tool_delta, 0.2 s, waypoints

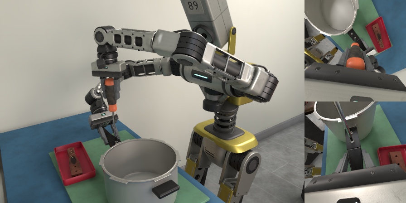R -178 489 887, 41 67 -62, -84 0 -54, 40. L -157 289 852, 0 100 0, -95 0 32, 35. Base. Camera 611, -1 35 94, 100 3 0

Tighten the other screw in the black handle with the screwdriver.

R500500500500500500490 L500500500500500440490 B500500500
